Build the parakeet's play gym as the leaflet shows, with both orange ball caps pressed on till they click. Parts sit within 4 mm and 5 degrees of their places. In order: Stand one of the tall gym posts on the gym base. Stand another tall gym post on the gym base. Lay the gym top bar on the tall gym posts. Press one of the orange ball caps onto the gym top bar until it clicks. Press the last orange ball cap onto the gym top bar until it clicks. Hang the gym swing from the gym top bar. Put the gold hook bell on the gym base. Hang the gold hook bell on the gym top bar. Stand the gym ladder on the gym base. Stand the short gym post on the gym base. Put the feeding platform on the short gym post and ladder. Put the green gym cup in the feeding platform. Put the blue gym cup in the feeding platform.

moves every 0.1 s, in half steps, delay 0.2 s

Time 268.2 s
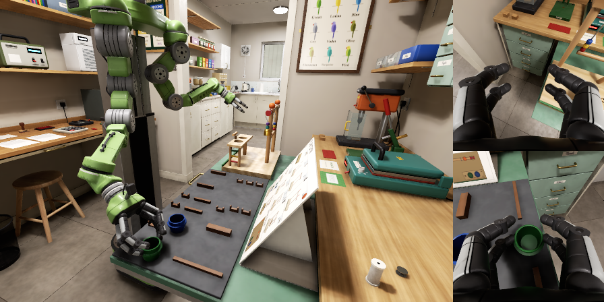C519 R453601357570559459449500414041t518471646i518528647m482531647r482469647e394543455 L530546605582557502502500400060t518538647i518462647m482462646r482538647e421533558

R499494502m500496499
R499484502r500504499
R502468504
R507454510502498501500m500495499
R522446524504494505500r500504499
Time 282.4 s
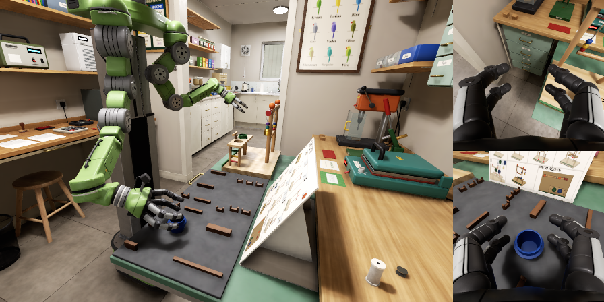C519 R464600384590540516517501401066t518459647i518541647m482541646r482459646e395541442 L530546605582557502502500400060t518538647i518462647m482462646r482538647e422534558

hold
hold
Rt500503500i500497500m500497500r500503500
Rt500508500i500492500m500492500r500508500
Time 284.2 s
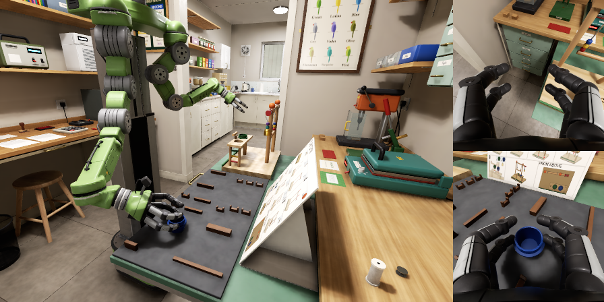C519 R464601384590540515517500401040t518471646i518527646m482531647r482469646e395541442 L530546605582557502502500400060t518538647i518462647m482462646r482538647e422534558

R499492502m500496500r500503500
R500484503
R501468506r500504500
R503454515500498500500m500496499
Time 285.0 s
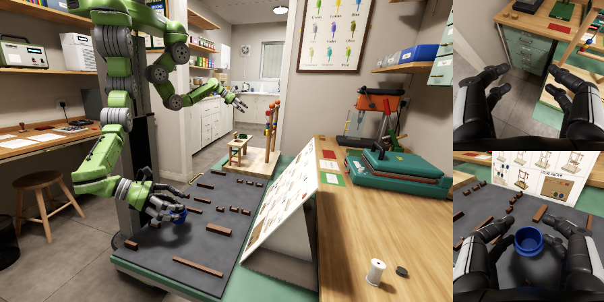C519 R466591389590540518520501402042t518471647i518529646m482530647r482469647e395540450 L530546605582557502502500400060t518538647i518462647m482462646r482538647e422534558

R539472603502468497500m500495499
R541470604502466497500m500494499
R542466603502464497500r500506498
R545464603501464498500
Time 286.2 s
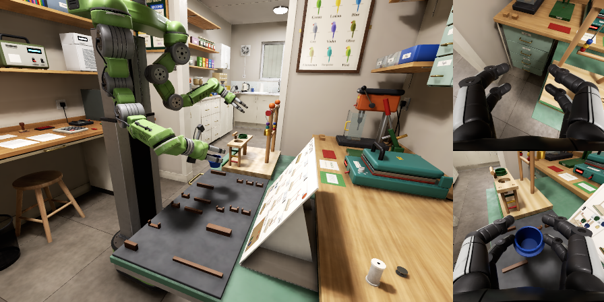C519 R494570454552539576582503442042t518471647i518529646m482530647r482470647e405537459 L530546605582557502502500400060t518538647i518462647m482462646r482538647e422533558

R549472603500464500500
R548476605500466500500m500492498
R548478608500468500500m500491498
R546484608500472500500
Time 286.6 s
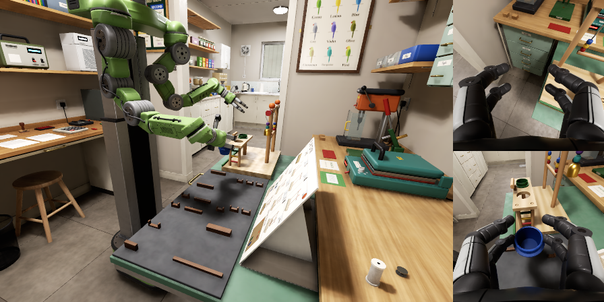C519 R502565473534540585593503462042t518471647i518529646m482530647r482470646e417533459 L530546605582557502502500400060t518538647i518462647m482462646r482538647e422533558

R546488608500474497500r500509498
R546492608498476496500
R544496604498478496500m500490498
R540498596500482497500
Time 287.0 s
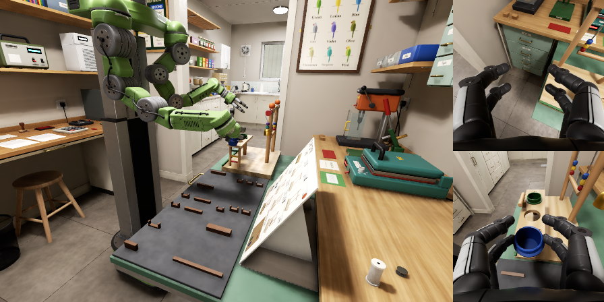C519 R512562495516540590598503482042t518471647i518529646m482530647r482470646e430529462 L530546605582557502502500400060t518538647i518462647m482462646r482538647e421533557

R530500573500488497500
R518500549500492497500
R509500525500496497500
Rr500510499
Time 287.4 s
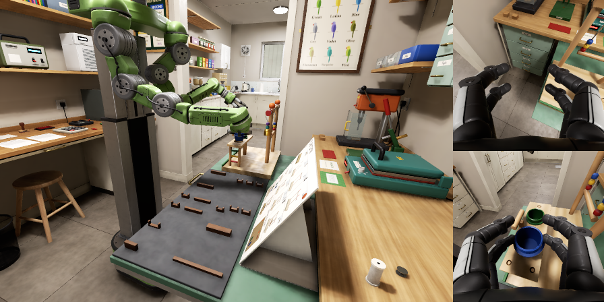C519 R519562513505540591600501494042t518471647i518529646m482530647r482470646e441525467 L530546605582557502502500400060t518538647i518462647m482462646r482538647e421533557

Rm500489498
hold
Rr500510498
hold
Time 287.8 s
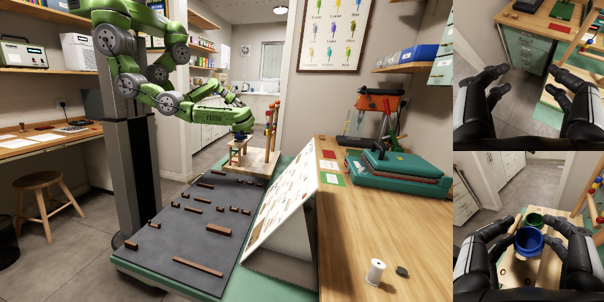C519 R520562515504540591600500495042t518471647i518529646m482530647r482470647e441525467 L530546605582557502502500400060t518538647i518462647m482462646r482538647e421533557

Rm500489498r500511497
R497498498
hold
hold
R496500499m500488498
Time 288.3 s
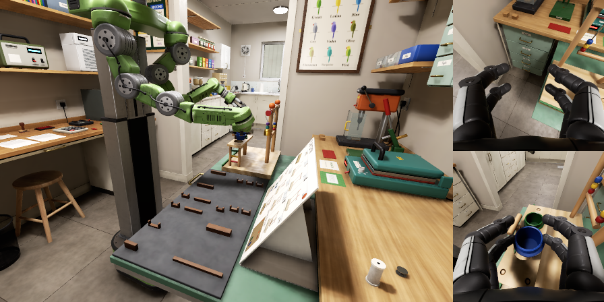C519 R520562515504540591600500495042t518471647i518529646m482530647r482470647e441525467 L530546605582557502502500400060t518538647i518462647m482462646r482538647e422533557

hold
R494500501r500511497
R493502502m500488497
R490504503m500487497
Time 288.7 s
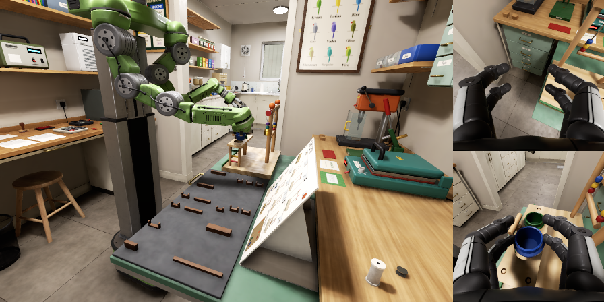C519 R520562515504540591600500495042t518471647i518529646m482530647r482470647e441525467 L530546605582557502502500400060t518538647i518462647m482462646r482538647e422533557

R490506503
R492508501501500498500r500512498
R494510501
R496510499
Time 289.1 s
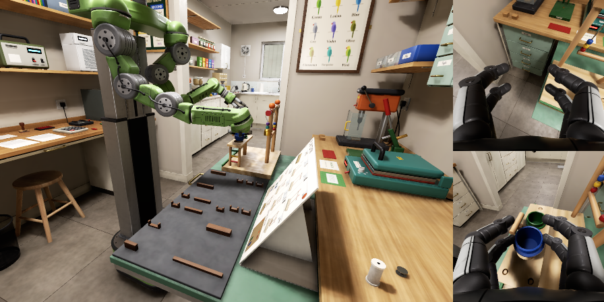C519 R518564515504540591600500495042t518471647i518529646m482530647r482470646e440526467 L530546605582557502502500400060t518538647i518462647m482462646r482538647e422533557

R496510499m500487496
R496512499
R497512500
R497510500r500513497
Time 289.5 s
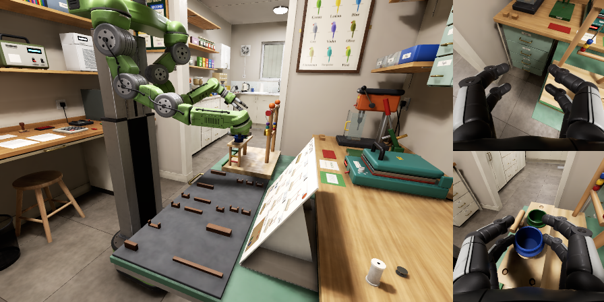C519 R518567515505540592600500495042t518471647i518529646m482529646r482470647e440527467 L530546605582557502502500400060t518538647i518462647m482462646r482538647e422533557

R497508500m500487497
R496510499
R496510499
R494510501r500514496
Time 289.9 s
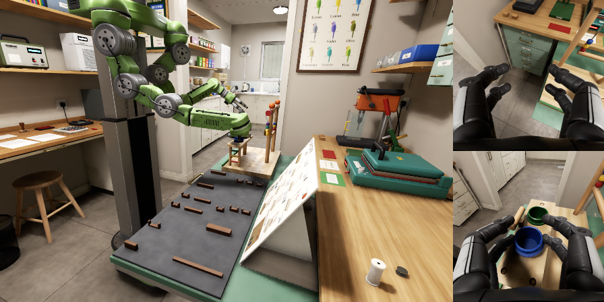C519 R518569516505540592600500495042t518471647i518529646m482529646r482470647e440528467 L530546605582557502502500400060t518538647i518462647m482462646r482538647e422533557

R497508500
R497506500
R497504500
hold
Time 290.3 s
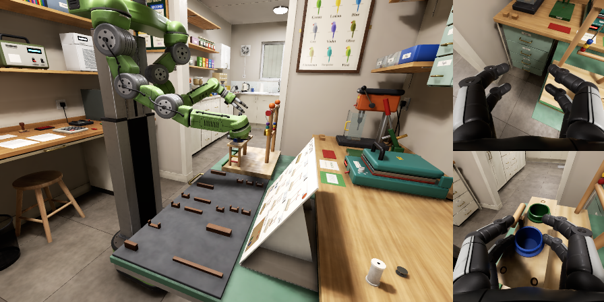C519 R518571516505540592600500495042t518471647i518529646m482529646r482470646e440528467 L530546605582557502502500400060t518538647i518462647m482462646r482538647e422533557

Rr500514497
Rm500486497
Rt500499500i500501500m500487497
Rt500494500i500506500m500493498r500507498
Rt500490500i500510500m500498499r500502499
Rm500500499r500500499
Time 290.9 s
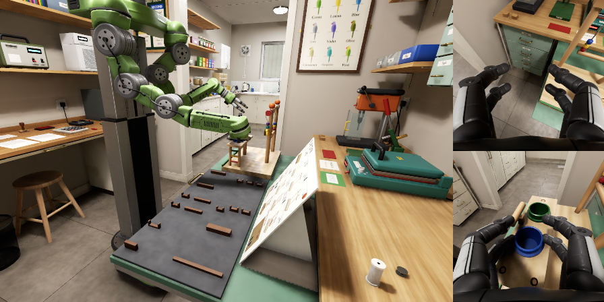C519 R517571516505540592600500495045t518470647i518530646m482530647r482470646e440528467 L530546605582557502502500400060t518538647i518462647m482462646r482538647e422533557

Rm500501499r500499499
Rm500502499r500498499
R498498499m500503500r500497500
Rm500504500r500495500
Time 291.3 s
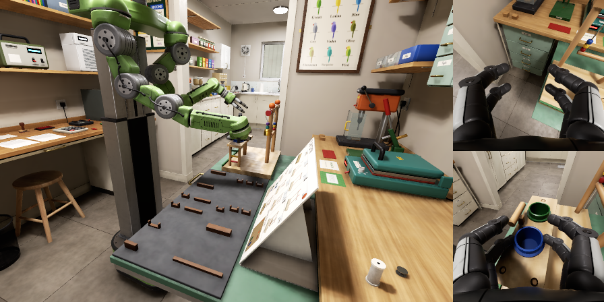C519 R517571516505540592600500495061t518461647i518539646m482532646r482469645e440528467 L530546605582557502502500400060t518538647i518462647m482462646r482538647e422533557

Rm500505501r500494501
Rm500505501r500495501
hold
hold
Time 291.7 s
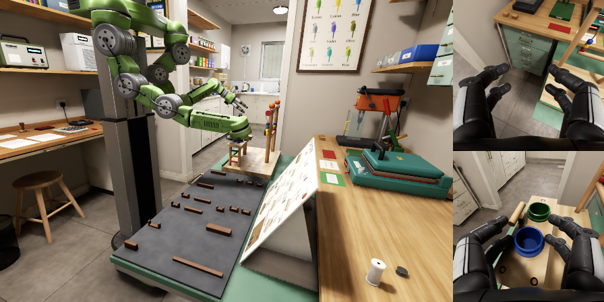C519 R517571516505540592600500495062t518461647i518539646m482538647r482462646e440528467 L530546605582557502502500400060t518538647i518462647m482462646r482538647e422533557

Rr500499500e503486500 Le498486499
R497492500t500494500i500506500m500506500r500493500
R497484500t500489500i500511500m500512500r500488500
R497468498t500487500i500513500m500514500r500487500
R496450492501502498500r500491500
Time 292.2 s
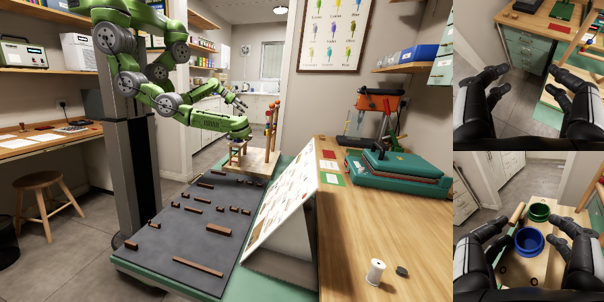C519 R517570516505540592600500495067t518458647i518541647m482541647r482459647e440526467 L530546605582557502502500400060t518538647i518462647m482462646r482538647e421532557

R494438478507504498500m500505500r500495500
R492432461510504497500
R492432438511504499500
R494436422508502499500
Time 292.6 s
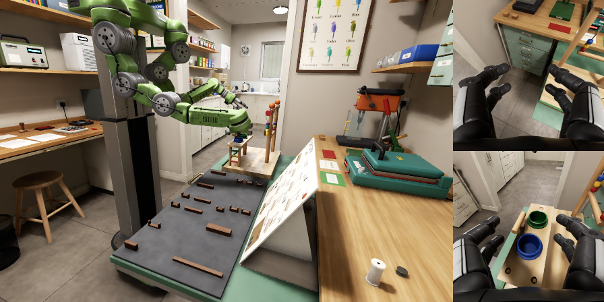C519 R517560513507538592600499493089t518447647i518552647m482553647r482448647e436525466 L530546605582557502502500400060t518538647i518462647m482462646r482538647e421532557

R495442418502498501500
R498446423493494502500
R499458442490494503500
R499472462492494501500
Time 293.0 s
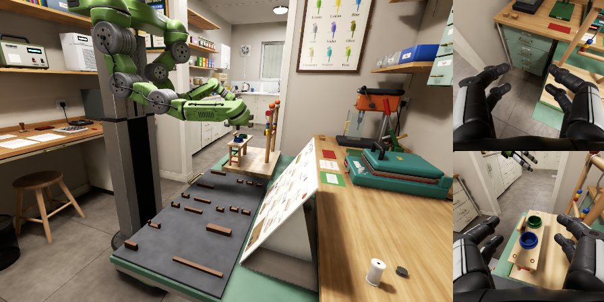C519 R516547498508535593600499492089t518447647i518552647m482553647r482447647e437520459 L530546605582557502502500400060t518538647i518462647m482462646r482538647e421532557

R496486482494496501500
hold
hold
hold
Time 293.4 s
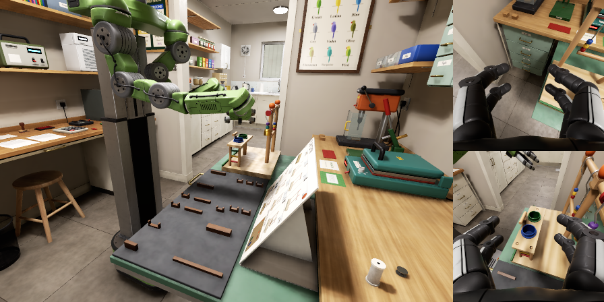C519 R516543490505540592600500495089t518447647i518552647m482553647r482447647e439516457 L530546605582557502502500400060t518538647i518462647m482462646r482538647e421532557

hold
hold
hold
hold
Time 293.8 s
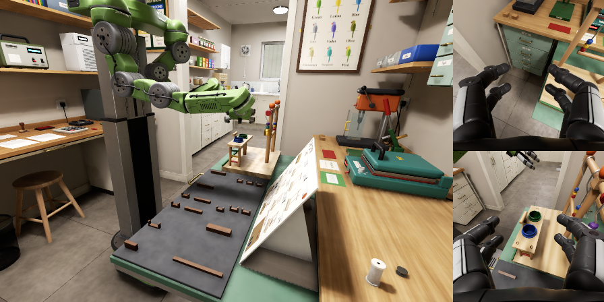C519 R516543490505540592600500495089t518447647i518552647m482553647r482447647e439516457 L530546605582557502502500400060t518538647i518462647m482462646r482538647e421532557

hold
hold
hold
hold
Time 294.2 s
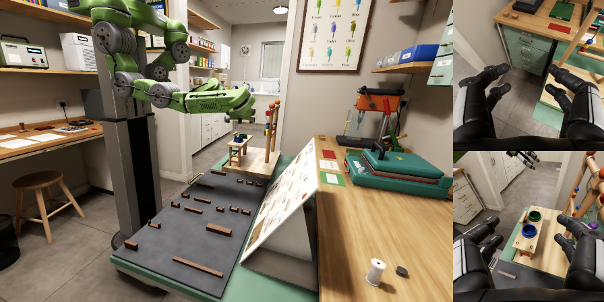C519 R516543490505540592600500495089t518447647i518552647m482553647r482447647e439516457 L530546605582557502502500400060t518538647i518462647m482462646r482538647e421532557

done
